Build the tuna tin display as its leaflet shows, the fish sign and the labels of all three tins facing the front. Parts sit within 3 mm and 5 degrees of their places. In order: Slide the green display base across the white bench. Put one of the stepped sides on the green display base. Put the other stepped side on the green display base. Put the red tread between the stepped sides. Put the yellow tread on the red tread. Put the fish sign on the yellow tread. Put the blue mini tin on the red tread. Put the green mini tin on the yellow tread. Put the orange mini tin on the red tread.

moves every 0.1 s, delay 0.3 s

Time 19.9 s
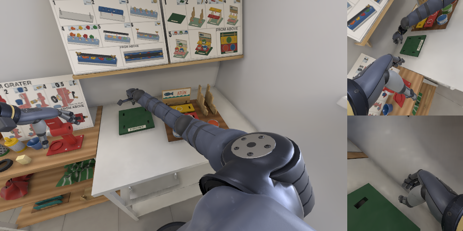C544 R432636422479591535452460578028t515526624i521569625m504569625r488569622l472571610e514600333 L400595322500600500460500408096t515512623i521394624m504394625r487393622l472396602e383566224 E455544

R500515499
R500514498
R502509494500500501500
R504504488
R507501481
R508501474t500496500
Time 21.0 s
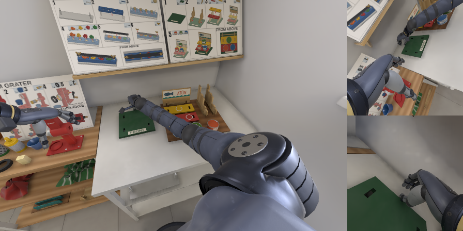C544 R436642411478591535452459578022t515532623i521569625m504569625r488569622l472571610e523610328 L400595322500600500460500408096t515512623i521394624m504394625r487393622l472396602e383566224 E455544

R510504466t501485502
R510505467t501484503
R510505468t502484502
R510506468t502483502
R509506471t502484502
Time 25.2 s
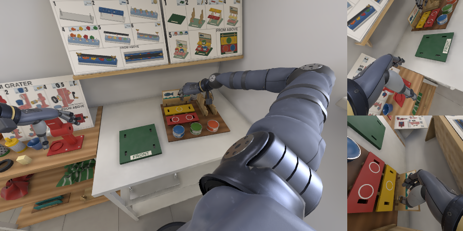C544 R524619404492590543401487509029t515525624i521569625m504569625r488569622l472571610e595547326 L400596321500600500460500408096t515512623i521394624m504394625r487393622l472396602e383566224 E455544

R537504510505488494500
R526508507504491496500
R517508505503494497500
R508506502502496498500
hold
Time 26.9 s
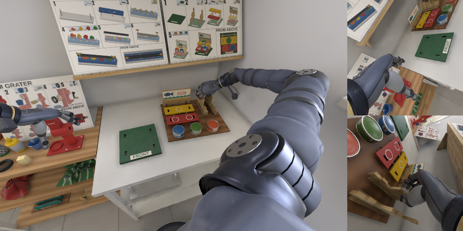C544 R549624414490587549402500480022t516530624i521566625m504567625r488566622l472567610e595551327 L400596322500600500460500408096t515512623i521394624m504394625r487393622l472396602e383566224 E455544

R499510506t499491503i500503502m500499501
R499505503t500501500i500499500m500499500
R499502501t499493502i500503501
hold
hold
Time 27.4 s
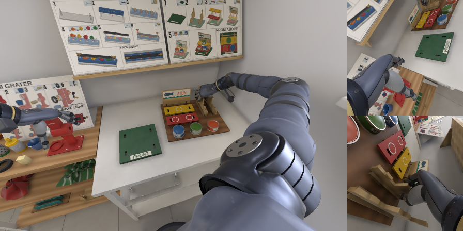C544 R548631418490587549402500481015t516534623i521563625m504565625r488565622l472567610e591559330 L400596321500600500460500408096t515512623i521394624m504394625r487393622l472396602e383566224 E455544

hold
hold
hold
hold
Rt501508500i500495500m500494501r500495500
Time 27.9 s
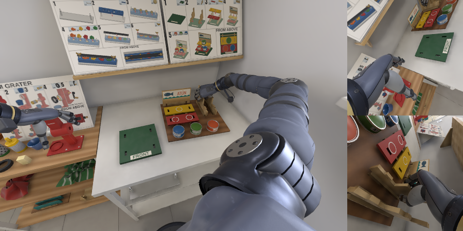C544 R548631418490587549402500481020t515530624i521565625m504565625r488565622l472567610e591560331 L400596321500600500460500408096t515512623i521394624m504394625r487393622l472396602e383566224 E455544

hold
Ri500495500m500494500
Ri500495500m500496499
Rt500502500i500495500
Rt499503500m500496499
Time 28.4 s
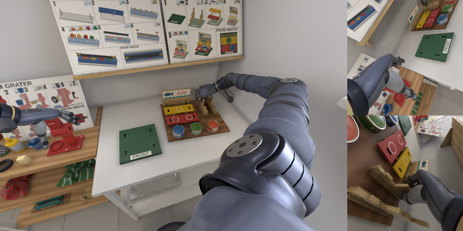C544 R548631418490587549402500481009t516536624i521560625m504560626r488561622l472567610e591560331 L400596321500600500460500408096t515512623i521394624m504394625r487393622l472396602e383566224 E455544

Rt499506499i500496500m500495499
Rt499508498i500495499m500495498
Rt500510497i500493499m500495498
Rt500511496i499493497
Rt499511496i499494498m500496497
hold
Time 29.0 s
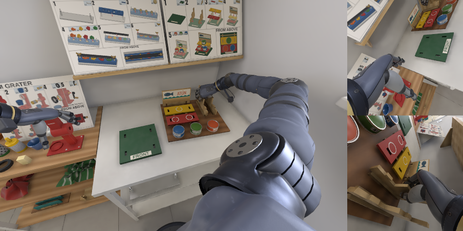C544 R548631418490587549402500481006t515536625i521557626m504557626r488560622l472567610e591560331 L400596322500600500460500408096t515512623i521394624m504394625r487393622l472396602e383566224 E455544

R500498500
R500493500
R500486499
R500482498
R499481494
R497482485
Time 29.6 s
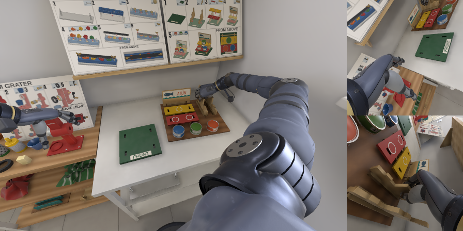C544 R548630418490587549402500481005t515537625i521556626m503557625r488560622l472567610e591559331 L400596321500600500460500408096t515512623i521394624m504394625r487393622l472396602e383566224 E455544

R495484475
R489486469500499500500
R481488467
R470492470e507486490
R460497472500499500500
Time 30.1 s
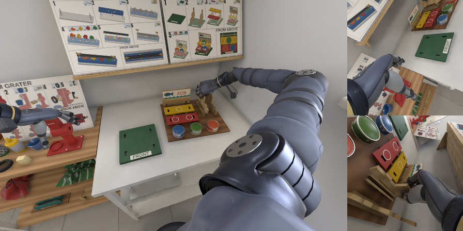C544 R547621412490587549402500481005t515537625i521556626m503557625r488560622l472567610e596550326 L400596321500600500460500408096t515512623i521394624m504394625r487393622l472396602e383566224 E455544

R449499472
R443499470499498500500
R440499468
R439499467500499500500
R440500467500499500500
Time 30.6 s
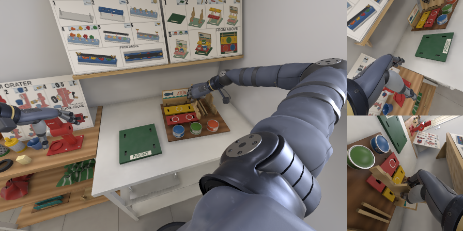C544 R529618396490586549402501479005t515537625i521556626m503557625r488560622l472567610e598542322 L400595321500600500460500408096t515512623i521394624m504394625r487393622l472396602e383566224 E455544

R441500468500498500500
R442500469
R441499470
R440498469
R439498468501499501500
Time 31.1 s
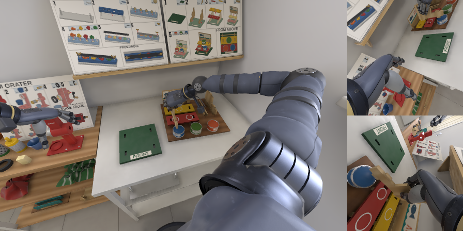C544 R497618380489587548403501476005t515537625i521556626m503557625r488560622l472567610e593554329 L400595322500600500460500408096t515512623i521394624m504394625r487393622l472396602e383566224 E455544

R439499468
R440500468500498500500
R446501470
R453502474
R461509477500499500500
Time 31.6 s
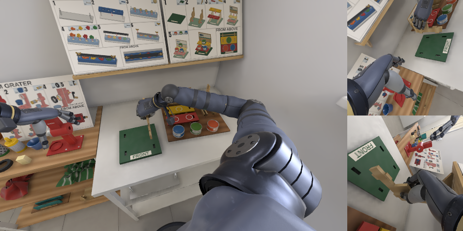C544 R465617363488587548403501475005t515537625i521556626m503557625r488560622l472567610e571586336 L400595321500600500460500408096t515512623i521394624m504394625r487393622l472396602e383566224 E455544

R468517481
R478519486
R488514492501499501500
R495508496
hold
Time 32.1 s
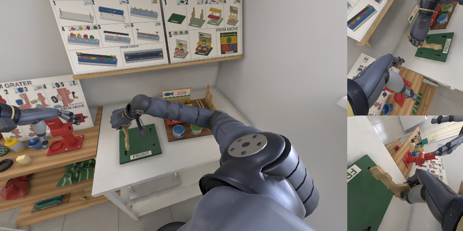C544 R441622350488587548404501473005t514537625i521556626m503557625r488560622l472567610e546599337 L400595322500600500460500408096t515512623i521394624m504394625r487393622l472396602e383566224 E455544

hold
hold
hold
hold
hold
R501503500498500500500
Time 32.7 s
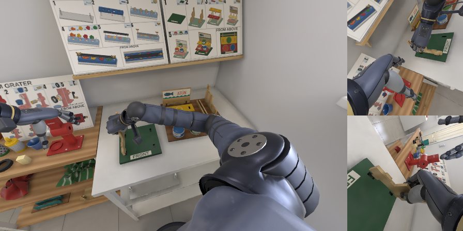C544 R437626348487587548404501472005t515537625i521556626m503557625r488560622l472567610e543602335 L400595321500600500460500408096t515512623i521394624m504394625r487393622l472396602e383566224 E455544

R501505501496499500500
R501507501495499501500
R501506501496499501500
R501504500497500501500
hold
R500500499500500500500
hold
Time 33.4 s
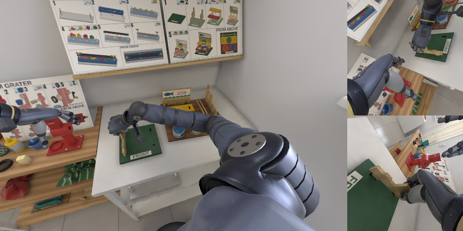C544 R438628348486589543404498471005t514537625i521556626m503557625r488560622l472567610e544602335 L400595321500600500460500408096t515512623i521394624m504394625r487393622l472396602e383566224 E455544

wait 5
R500500500
R500501500
R500503499
R501504499500499500500
R501505499
R500505500
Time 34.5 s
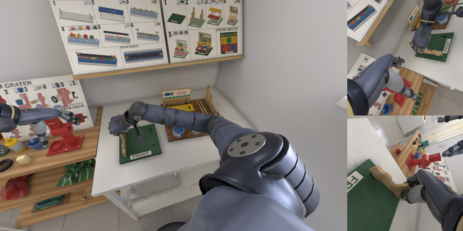C544 R438629348485589542404498471005t514537625i521556626m503557625r488560622l472567610e545602335 L400595321500600500460500408096t515512623i521394624m504394625r487393622l472396602e383566224 E455544

R500505500
R500504500
R500504500
R500504500
hold
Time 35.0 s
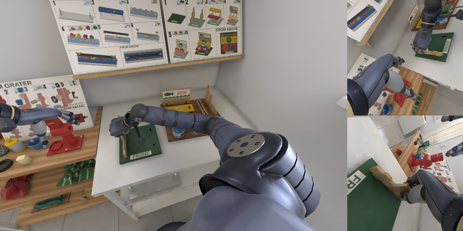C544 R438632348485590542405498470005t514537625i521556626m503557625r488560622l472567610e545603334 L400595321500600500460500408096t515512623i521394624m504394625r487393622l472396602e383566224 E455544

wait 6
Rt499501500i500499500m500500501
Rt501500500i500499500m500499500
Rt500499500i500501500m500501500r500502500l500502500
Rt500498499i500503499m500503499r500503500l500503500
Rt500497500i500504500m500504500r500505500l500505500
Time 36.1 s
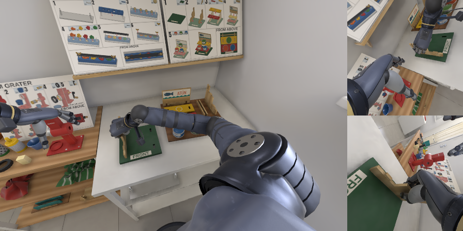C544 R438633348485589542405498470006t514536625i521557627m503557625r488560622l472567610e545603334 L400595322500600500460500408096t515512623i521394624m504394625r487393622l472396602e383566224 E455544

Rt500492500i500510499m500508500r500508500l500508500
Rt500491500i500510499m500509500r500508500l500507500
Ri500507499r500504500l500503500
Rt501496500l500498499
Rm501501501r500499500l500495500
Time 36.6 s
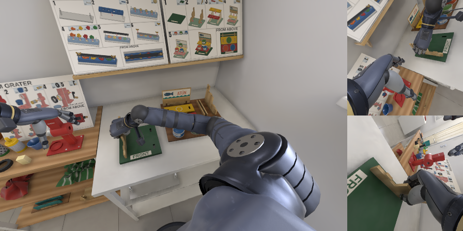C544 R438633348485590542405498470018t514530625i521564626m503563625r488567622l472574610e545603334 L400595321500600500460500408096t515512623i521394624m504394625r487393622l472396602e383566224 E455544

Rr500499500l500496500
hold
hold
hold
hold
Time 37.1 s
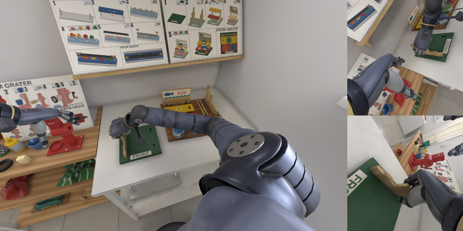C544 R438633348485589542405498470029t515525625i521568625m504569626r488569622l472571610e545603334 L400595321500600500460500408096t515512623i521394624m504394625r487393622l472396602e383566224 E455544

hold
R501496498
R502491496
R503484493
R504478489
R505476489
R507478493
R512483500500501500500
R519488508
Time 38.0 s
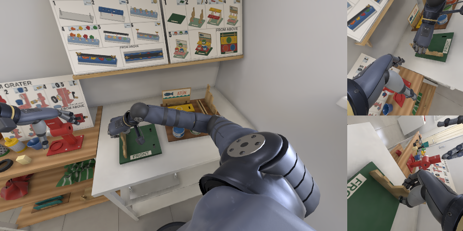C544 R439627345485589542405498470029t515525625i521568625m504569626r488569622l472571610e546602335 L400595321500600500460500408096t515512623i521394624m504394625r487393622l472396602e383566224 E455544

R526494514500501499500
R531497518501501499500
R538500523501501499500
R548500528501502499500
R555500533
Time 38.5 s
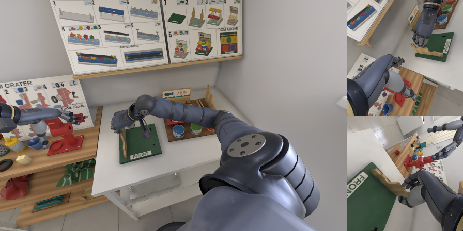C544 R447619347485589542404498471029t515525625i521568625m504569626r488569622l472571610e553597337 L400595321500600500460500408096t515512623i521394624m504394625r487393622l472396602e383566224 E455544

R559500534501502499500
R560500535
R559500535501502499500
R558500535
R557500534500501499500
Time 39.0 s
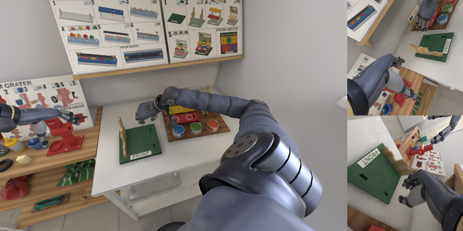C544 R473619361488589544403500474029t515525625i521569625m504569626r488569622l472571610e579580334 L400595321500600500460500408096t515512623i521394624m504394625r487393622l472396602e383566224 E455544

R557499534501502499500
R558499536501503499500
R559499536501502499500
R560500535501501499500
R560501535501502499500
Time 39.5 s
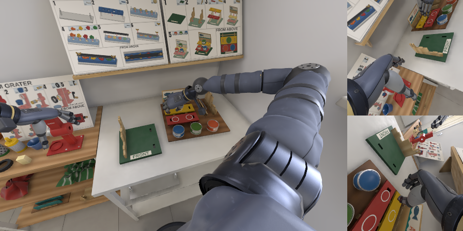C544 R504619380490588546403501477029t515525625i521569625m504569626r488569622l472571610e594545327 L400595321500600500460500408096t515512623i521394624m504394625r487393622l472396602e383566224 E455544

R559501535501502499500
R556500533501501499500
R552500531501501498500
R547500527501502498500
R540500523
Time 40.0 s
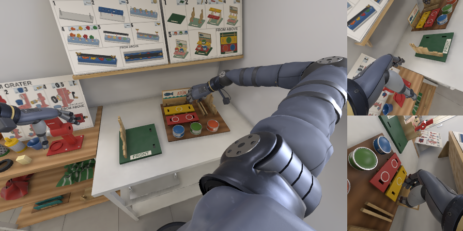C544 R536619399493587548402503481029t515525625i521569625m504569626r488569622l472571610e599541322 L400595321500600500460500408096t515512623i521394624m504394625r487393622l472396602e383566224 E455544

R531500518501501499500
R521500513501501499500
R513500508
hold
hold
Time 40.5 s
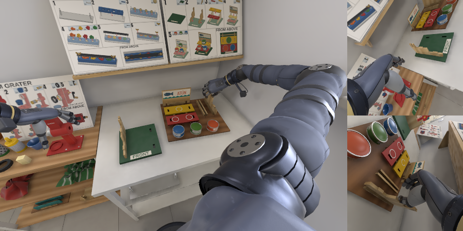C544 R560619412495587549402505483029t515525625i521569625m504569626r488569622l472571610e598546323 L400595321500600500460500408096t515512623i521394624m504394625r487393622l472396602e383566224 E455544

hold
hold
hold
hold
hold
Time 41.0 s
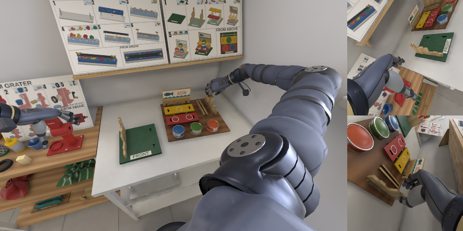C544 R563619414496587550402505483029t515525625i521569625m504569626r488569622l472571610e597548324 L400595321500600500460500408096t515512623i521394624m504394625r487393622l472396602e383566224 E455544

R500505502t500502499m500499499r500496500l500496500
R500510505t501509498i500497499m500497499
R500515508t500504500i500498500m500496500
R500517510t500505499i500498500m500499500
R499517510t501513496i500493499m500496499
R499515509t500501500i501500500m500499500
R499513507t500507498i500496499m500497499
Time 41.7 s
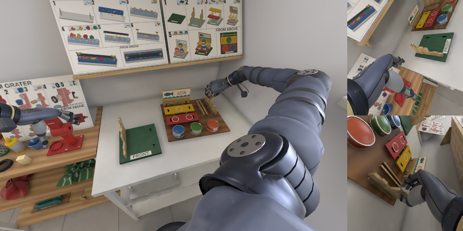C544 R563623417496587550402505483021t516530624i521567625m504566625r488565622l472568610e596551326 L400595322500600500460500408096t515512623i521394624m504394625r487393622l472396602e383566224 E455544

R499511506t499491503i500503501m500502501
Ri500501501m500501501
R500502501
hold
hold
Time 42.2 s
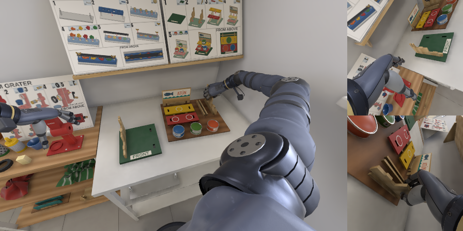C544 R563630420496587550402505483012t516536622i521563624m504563624r488565622l472568610e591559331 L400595321500600500460500408096t515512623i521394624m504394625r487393622l472396602e383566224 E455544

hold
hold
hold
Rt501509500i500495500m500493500r500495500
hold
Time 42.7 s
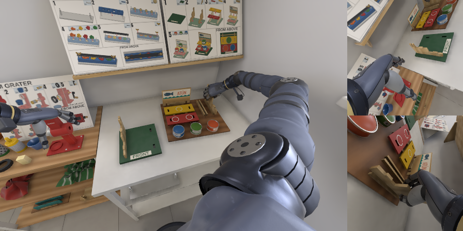C544 R563631421496587550402505483021t515529625i521565626m504565626r488565622l472568610e591560331 L400595321500600500460500408096t515512623i521394624m504394625r487393622l472396602e383566224 E455544

Ri500495500m500493500
Ri500495500
Rt500503500i500495500m500497499
Rt499504499m499496498
Rt499506498i500496499m499496497
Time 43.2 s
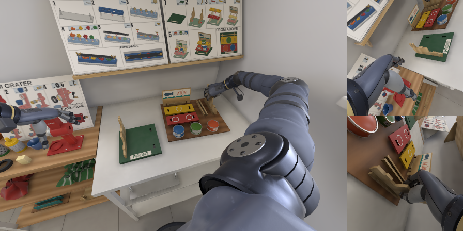C544 R563631421496587550402505483008t516536625i521560626m504559626r488560622l472568610e591559331 L400595321500600500460500408096t515512623i521394624m504394625r487393622l472396602e383566224 E455544

Ri499494499m500496497
Rt499506498i499493498m501496497
Rt499507497i499492497
hold
hold
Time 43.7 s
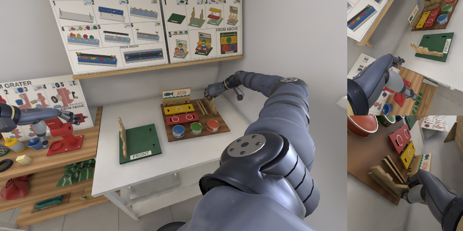C544 R563631421496587550402505483006t515536625i521557626m503557624r488560622l472568610e591559331 L400595321500600500460500408096t515512623i521394624m504394625r487393622l472396602e383566224 E455544

hold
hold
hold
R501498500
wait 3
R500493500
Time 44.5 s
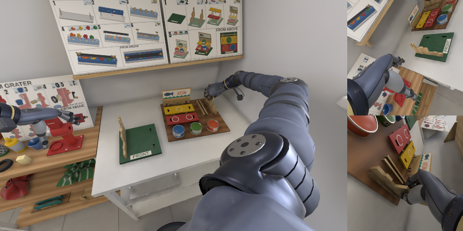C544 R563631421496587550402505483005t515535624i521555625m504555623r488560622l472568610e591559331 L400595321500600500460500408096t515512623i521394624m504394625r487393622l472396602e383566224 E455544

R500485499
R499480498
R496479496
R489479492
R482480488
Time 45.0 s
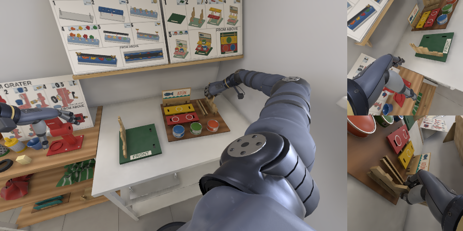C544 R563628421496587550402505484005t515535624i521555625m504555623r488560622l472568610e591558330 L400595321500600500460500408096t515512623i521394624m504394625r487393622l472396602e383566224 E455544

R475486483500499500500
R469492478
R460497471500499500500
R451499465500499500500
R445499461500498500500
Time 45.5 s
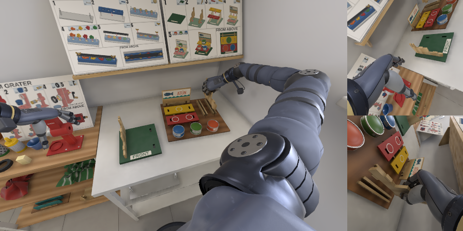C544 R556618416496587550402506483005t514535624i521555625m504556623r488560622l472568610e596550326 L400595321500600500460500408096t515512623i521394624m504394625r487393622l472396602e383566224 E455544

R442499460
R441499459500498501500
R441500458
R441500458499498501500
R441500458499498500500
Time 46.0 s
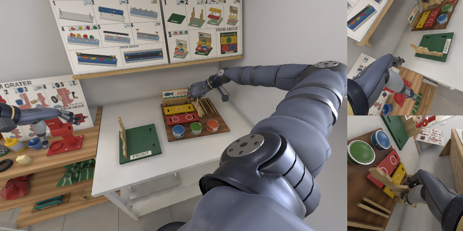C544 R530617398496586550402507481005t514535624i521555625m504556623r488560622l472568610e598544323 L400595321500600500460500408096t515512623i521394624m504394625r487393622l472396602e383566224 E455544

R441500459500498500500
R443500461
R448500464500499501500
R453501468e472554513
R460510473e471549510
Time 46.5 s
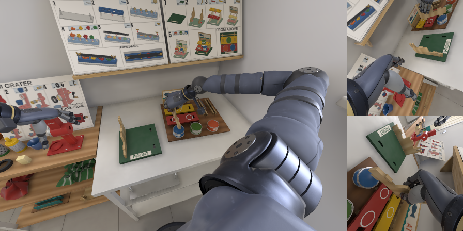C544 R498618376494587549403506477005t514535624i521555625m504556623r488560622l472568610e594552328 L400595321500600500460500408096t515512623i521394624m504394625r487393622l472396602e383566224 E455544

R468518477500499500500e473541506
R478518484
R488514490
R496508496
hold
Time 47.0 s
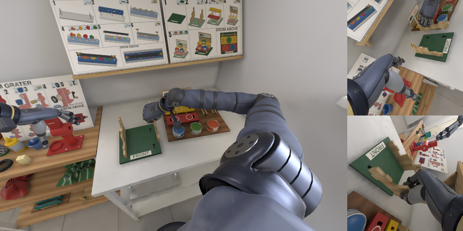C544 R475621361493587549403506476005t514535624i521555625m504556623r488560622l472568610e580578335 L400595321500600500460500408096t515512623i521394624m504394625r487393622l472396602e383566224 E455544

R500500500
hold
hold
hold
hold
R500503499500500501500
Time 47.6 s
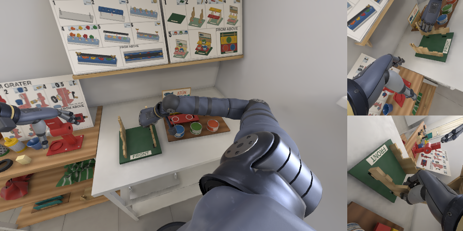C544 R472625358493587549403506475005t514535624i521555625m504556623r488560622l472568610e577583335 L400595321500600500460500408096t515512623i521394624m504394625r487393622l472396602e383566224 E455544

R499506499500501501500
R499508499500501501500
R499507499500501501500
R499505499500501501500
hold
hold
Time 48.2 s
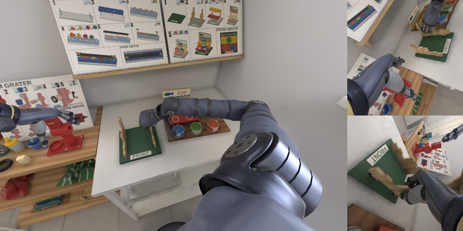C544 R471628358492587549403504476005t514535624i521555625m504556623r488560622l472568610e577584334 L400595321500600500460500408096t515512623i521394624m504394625r487393622l472396602e383566224 E455544

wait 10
R500501499
R500503499
R500504499
R500505500
R500506500
R500506499
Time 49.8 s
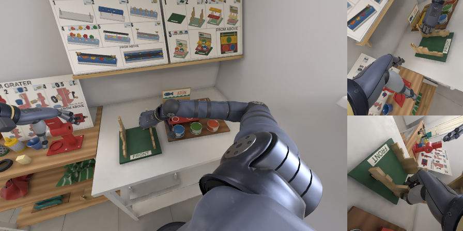C544 R471629358491586549403504477005t514535624i521555625m504556623r488560622l472568610e577585334 L400595321500600500460500408096t515512623i521394624m504394625r487393622l472396602e383566224 E455544

R500505499
R500505500
R500503500
hold
hold
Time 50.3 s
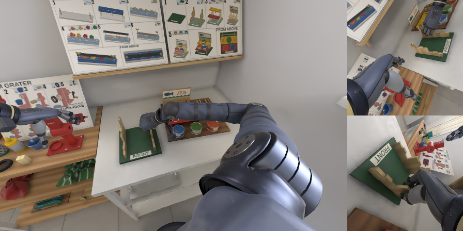C544 R471632358492587549403504477005t514535624i521555625m504556623r488560622l472568610e577586333 L400595321500600500460500408096t515512623i521394624m504394625r487393622l472396602e383566224 E455544

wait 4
Rt500502500i500501500m500501501
Rt501500500i500499500m500499500
Rt500499500i500501500m500501500r500502500l500502500
Rt500497500i500502500m500503500r500503500l500503500
Rt500496500i500504500m500504500r500505500l500505500
Rt500492500i500511500m500509501r500508500l500508500
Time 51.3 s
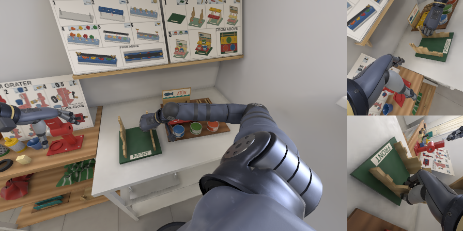C544 R471633358491586550403504477007t514534625i521556625m504556624r488560622l472568610e577586333 L400595322500600500460500408096t515512623i521394624m504394625r487393622l472396602e383566224 E455544

Rt501486500i500518500m500516501r500514500l500514500
Rt501479500i500524500m500522501r500521500l500520498
Rt501475500i500526500m500526501r500519501l500522495
Ri500519500m500519500r500516500l500514496
Rm500511500r500510499l500504499
